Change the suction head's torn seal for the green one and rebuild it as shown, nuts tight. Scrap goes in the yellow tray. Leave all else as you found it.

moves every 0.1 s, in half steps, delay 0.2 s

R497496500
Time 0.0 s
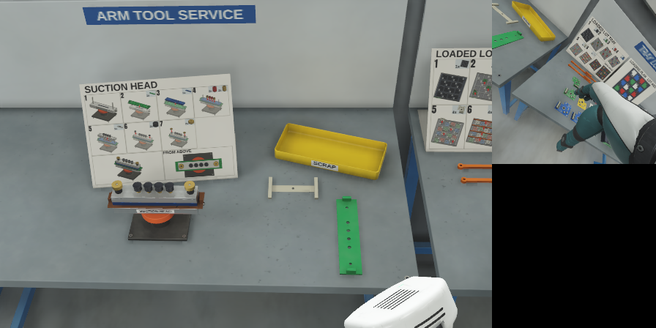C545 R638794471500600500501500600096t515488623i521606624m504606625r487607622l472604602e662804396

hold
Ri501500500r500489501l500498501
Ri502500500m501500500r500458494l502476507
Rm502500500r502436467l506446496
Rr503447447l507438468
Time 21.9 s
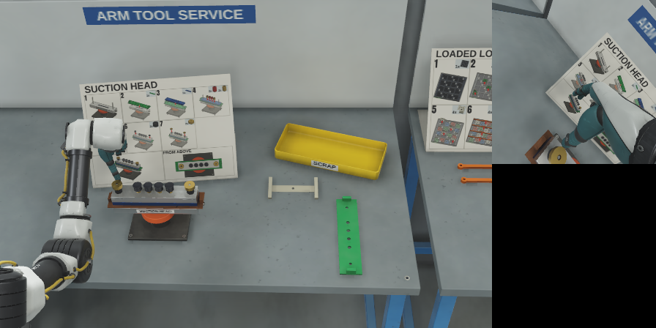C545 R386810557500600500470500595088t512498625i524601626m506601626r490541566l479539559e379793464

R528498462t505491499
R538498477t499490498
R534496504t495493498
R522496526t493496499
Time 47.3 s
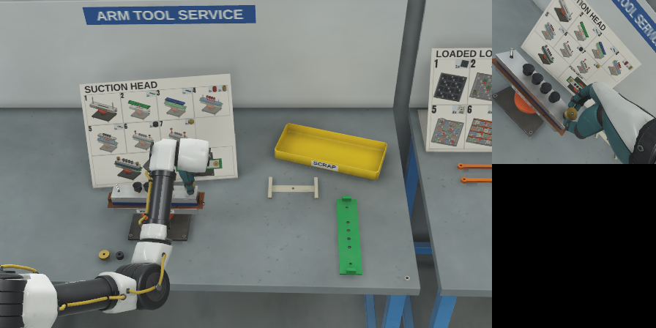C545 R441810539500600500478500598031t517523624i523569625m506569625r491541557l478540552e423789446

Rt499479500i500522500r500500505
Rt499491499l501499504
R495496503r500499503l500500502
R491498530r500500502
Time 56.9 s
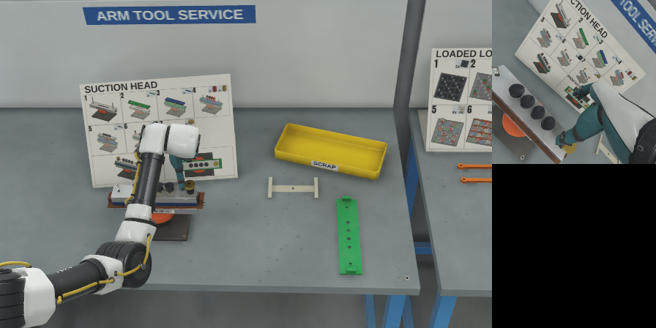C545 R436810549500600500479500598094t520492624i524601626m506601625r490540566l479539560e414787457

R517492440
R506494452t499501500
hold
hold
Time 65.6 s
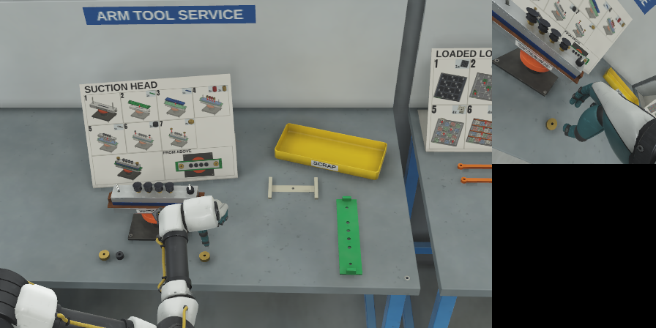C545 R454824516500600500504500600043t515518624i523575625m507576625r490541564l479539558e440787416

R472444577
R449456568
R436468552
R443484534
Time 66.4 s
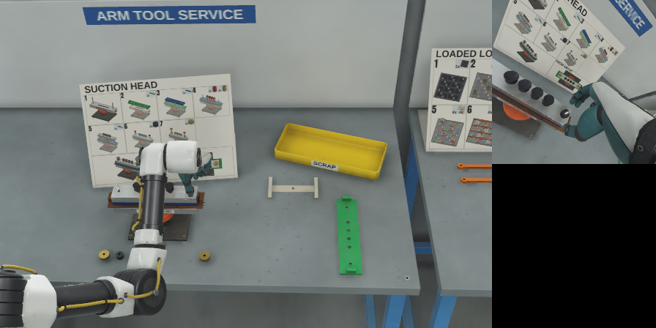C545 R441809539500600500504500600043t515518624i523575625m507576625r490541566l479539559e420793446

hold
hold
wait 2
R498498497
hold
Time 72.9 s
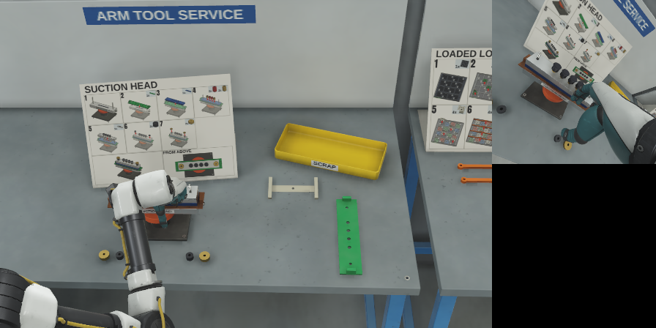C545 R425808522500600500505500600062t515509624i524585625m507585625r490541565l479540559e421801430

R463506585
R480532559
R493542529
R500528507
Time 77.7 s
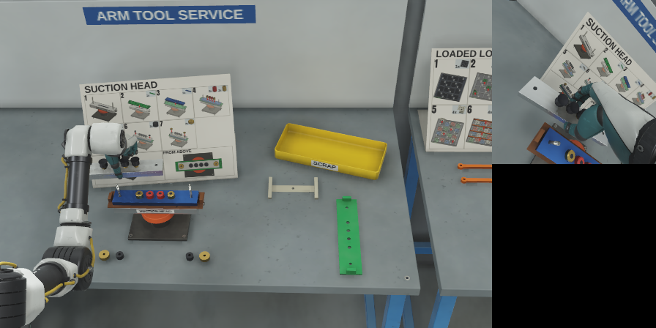C545 R389813557500600499492501600038t515521624i523574625m506574625r490542556l478542551e375796462

R416570482501486502500
R428572479500488500500
R448570480500492500500
R467562483
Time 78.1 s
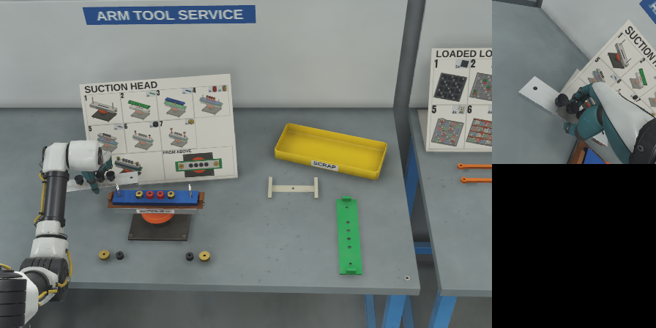C545 R371828555500600500482500598038t515521624i523574625m506574625r490542556l478542551e363801456

R483542490500498500500
R492518496
hold
R499496498
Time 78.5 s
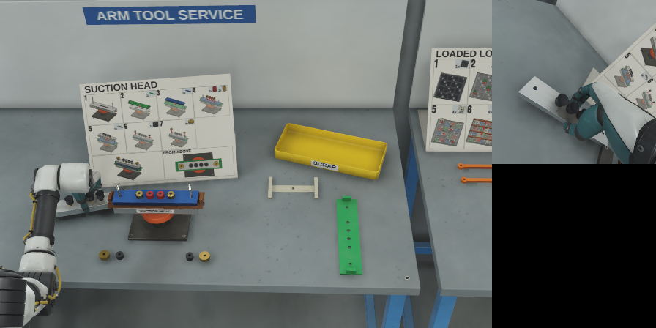C545 R365840552500600499479501598038t515521624i523574625m506574625r490542556l478542551e361803452

hold
hold
R499502498
R499512498
R498512497
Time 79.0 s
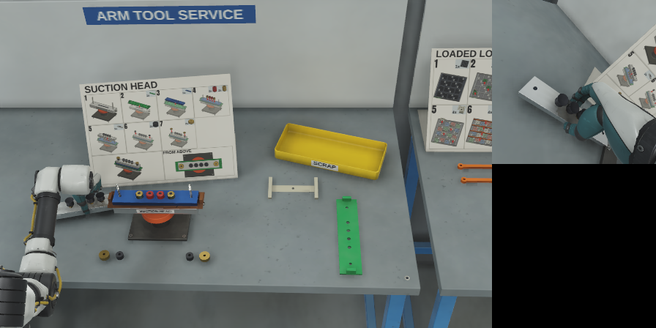C545 R365841553500600499478501598038t515521624i523574625m506574625r490542556l478542551e361803452

R498506497
hold
hold
hold
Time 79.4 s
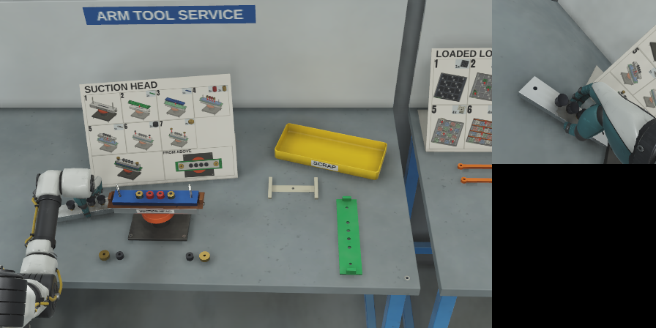C545 R365844552500600499478501598038t515521624i523574625m506574625r490542556l478542551e361803451

R497498499t501521495i499489498m500489497
Rt501500500i500499500m500499500
R499498498t500498500i500502500m500502500
Rt500497500i500504500m500504500
Rt500493500i500507500m500507500r500499502l500499501
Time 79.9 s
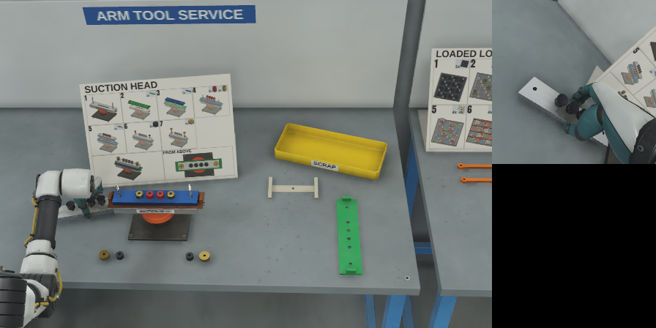C545 R365844553500600500479500598041t515519624i524575625m506575625r490542556l478542551e361803452

R498494497m500507500r501497503l500500503
R499484498t500497500i500501500m500501500r500498506l500499504
R499470498
R502444496502502499500t500502500r500500503l501498505
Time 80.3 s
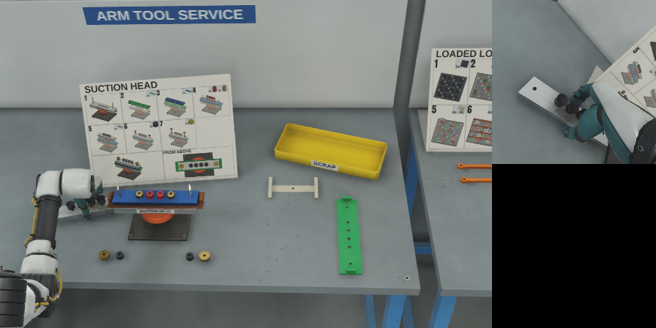C545 R365843552500600499479501598054t515513625i524581625m506582625r490540559l478541554e361803452

R509420492502504499500r500500502
R525408483500506500500r500500502
R544410475500508500500r500500502l500500502
R562422470500510500500r500500502
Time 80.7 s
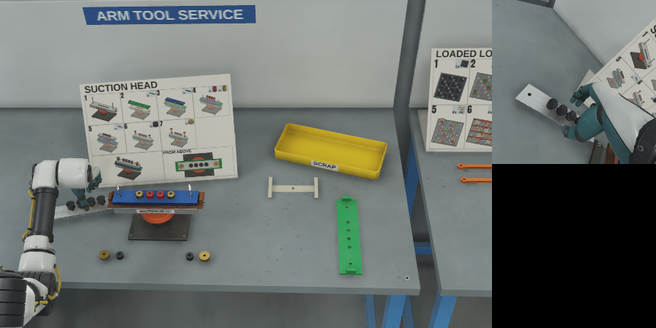C545 R368829551500600500481500598050t515514624i524579625m506579625r490540563l479539558e361802453

R577438468498512501500r500500502
R589452467498512501500
R594464471499512498500
R598474473499512498500
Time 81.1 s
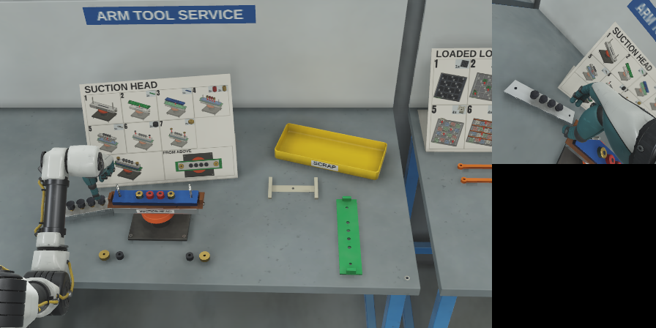C545 R384815545500600500489499599050t515514625i524579625m506579625r490540565l478539560e372804453

R598480477500512500500
R600486481500512500500
R601492485500512500500
R600498491500510500500
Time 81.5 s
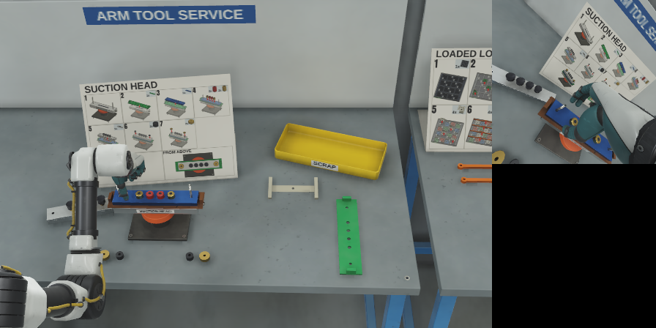C545 R405812540500600500498500600050t515514625i524579625m506579625r490540566l478539560e392804450

R594502497500508500500
R572506500500506500500
R546506500
R520504501
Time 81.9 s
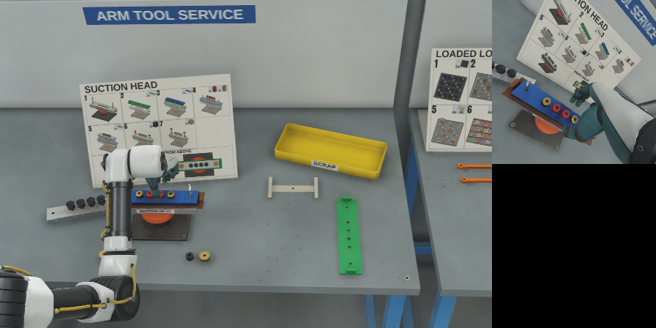C545 R425813539500600500504500600050t515514625i524579625m506579625r490540566l478539560e408800446

hold
hold
hold
hold
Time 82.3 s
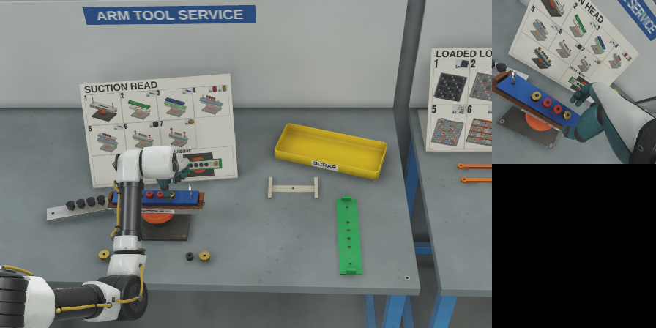C545 R428814540500600500504500600050t515514625i524579625m506579625r490540566l478539560e410799446

R498512497502500499500t500505500i500495500m500495500
R498526497504500499500
R496520498t500505500i500495500m500495500
Rt500504500i500495500m500495500
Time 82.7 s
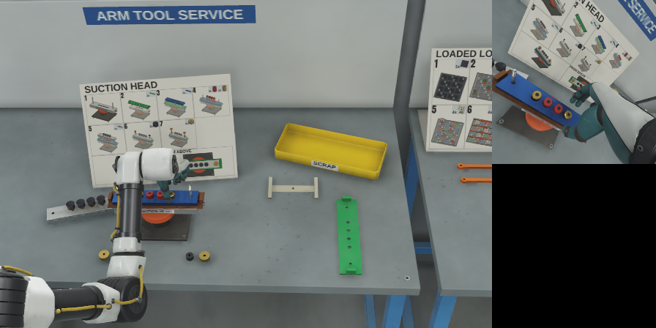C545 R428817540500600501504499600043t515518625i524576625m506575625r490540566l478539560e410800444

Rt500504500i500495500m501495500
Rt500504500i500495500m501495500
Rt500505500i500495500m500495500
Rt500505500i500495500m500495500
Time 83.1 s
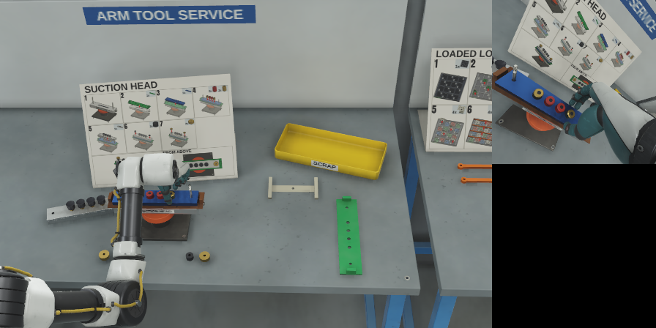C545 R427818540500600502504498600033t515522625i524570625m507570625r490540566l478539560e409801444

Rt500505500i500495500m500495500
Rt500505500i500495500m500495500
Rt500505500i500495500m500495500
Rt500505500i500495500m500495500
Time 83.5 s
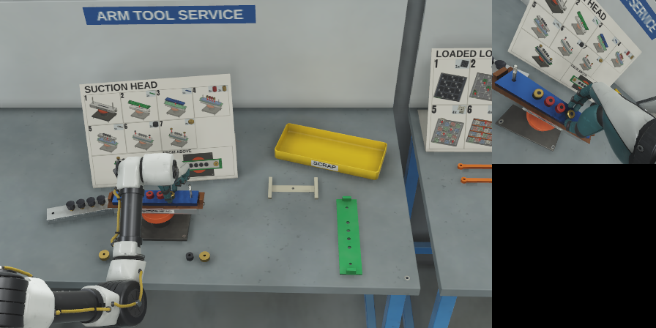C545 R427818540500600502504498600021t515528625i524564625m507564625r490540566l478539560e409801444

Rt500505500i500495500m500495500
Rt500501500i500494500m500499500
Rt500504499i500498499m500498499
Rt500509497i499497498m500496498r500501499l501500499
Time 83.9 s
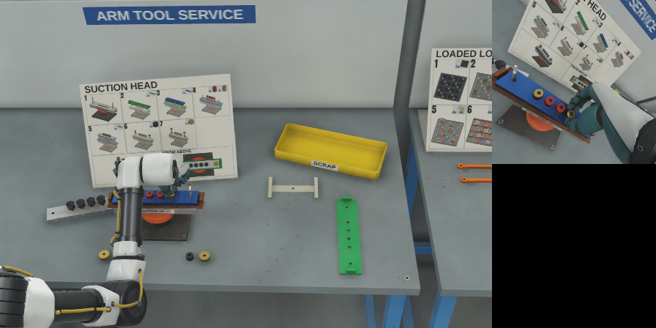C545 R427818540500600502504498600014t515531625i524559626m507560626r490540566l478539560e409801444

Rt501514496i499496498m499494498r500500497l501500497
Rt501511497i499496499m499495498
Ri499496499r500500497
R499494498t501509498r500500497l501500498
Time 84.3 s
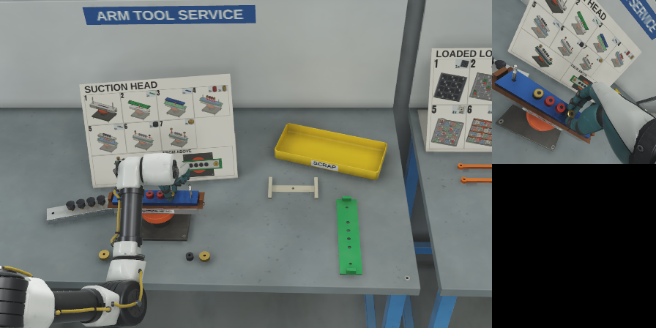C545 R428818540500600502504498600012t515532624i524559625m506560626r490540563l479540557e409801444

R499480498l501500498
R498466494r500500497l500500498
R498464479t501509497r500500497l500500498
R499474460
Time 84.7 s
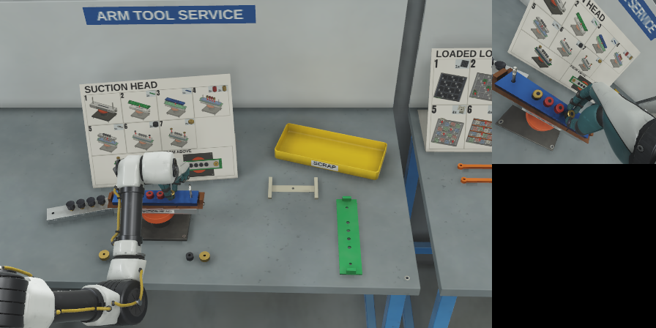C545 R428815540500600502504498600013t515532625i524559626m506560626r490540560l479540555e410800444

R503494433r500501498l500501498
R504516413
R502538410
R500556418t501511497i499494498m500494497r499501499l500501498
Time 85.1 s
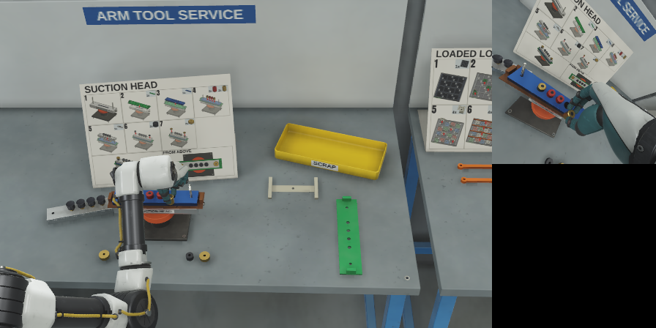C545 R428814527501600502505498600012t515532624i524559626m506560626r490540558l479540553e420801431

R500572432t501512497
R500580447t501511497r500501499
R500578464t500509497i499496498m500496498r500501499
R499568481r500502499
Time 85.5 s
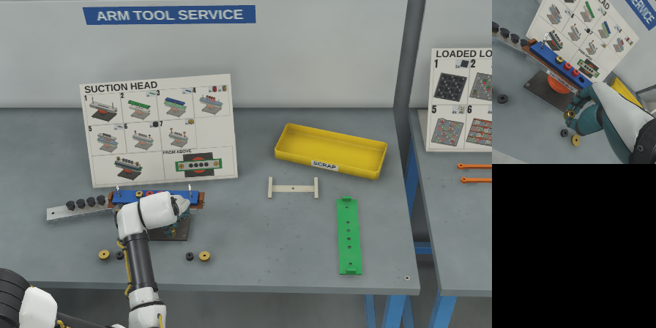C545 R429829512500600502504498600012t515532624i524559625m506559625r490541557l478541551e428801409

R497552492t500509498
R498534497
R497516499
R498504501
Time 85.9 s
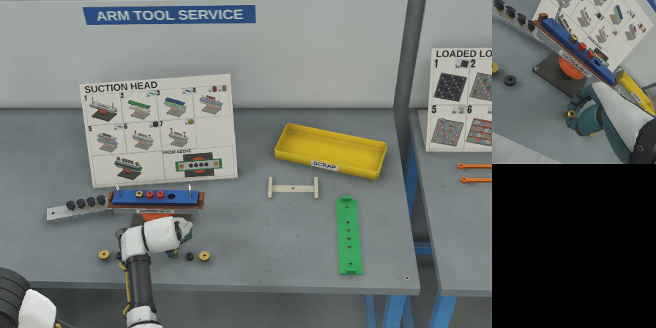C545 R429841509500600502504498600013t515532624i523559625m506560625r490543556l478541551e424804405

hold
hold
hold
hold
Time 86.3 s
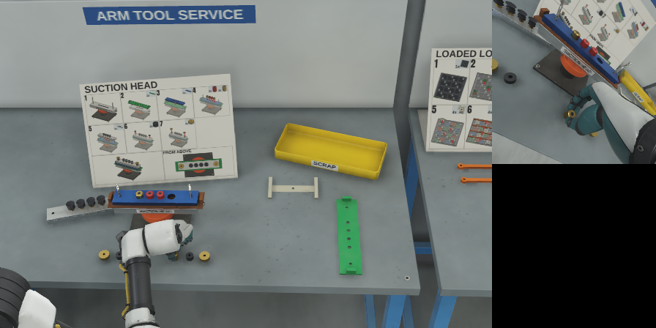C545 R429841509500600502504498600012t515532625i523559625m506560625r490543556l478541551e423805405

R498498501
hold
R497498502
hold
R498498501
hold
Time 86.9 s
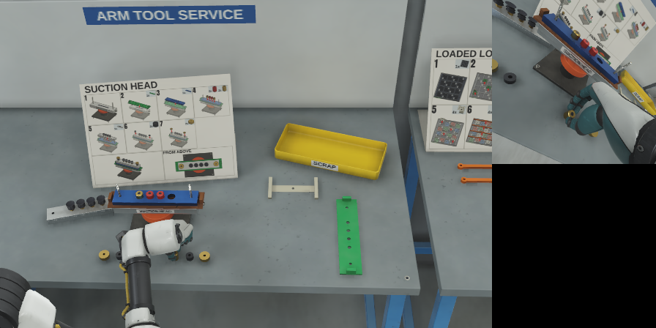C545 R429842510500600502504498600012t515532625i523559625m506560625r490543556l478541551e423805406

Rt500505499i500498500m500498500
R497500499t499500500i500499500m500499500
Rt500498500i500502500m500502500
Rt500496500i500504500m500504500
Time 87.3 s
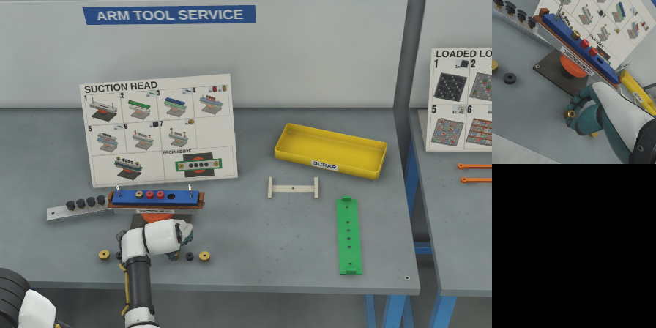C545 R429841510500600502504498600013t515532625i524559625m506560625r490543556l478541551e423805406

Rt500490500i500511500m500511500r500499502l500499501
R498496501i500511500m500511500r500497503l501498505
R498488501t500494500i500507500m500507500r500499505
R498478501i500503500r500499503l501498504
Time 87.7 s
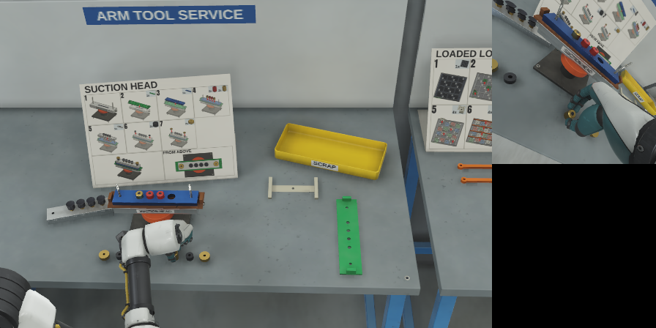C545 R429842510500600502504498600026t514525625i524566625m506567625r490542557l478541551e423805406

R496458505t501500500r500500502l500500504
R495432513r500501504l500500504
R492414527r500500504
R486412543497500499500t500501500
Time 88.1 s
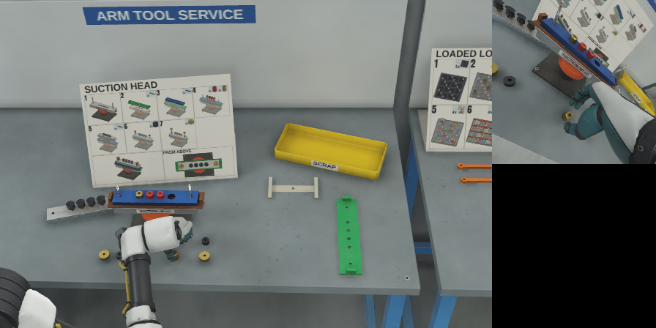C545 R429836511500600502504498600035t515522625i524571625m506572625r490541561l479539557e426803408

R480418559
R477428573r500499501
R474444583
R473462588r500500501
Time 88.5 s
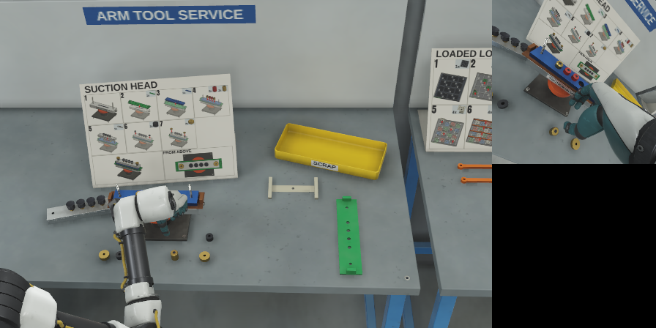C545 R426818521500600501504499600034t515522625i524571625m506572625r490541565l479539559e419803427

R475482577497500499500r500500501
R481500554
R488508529
hold
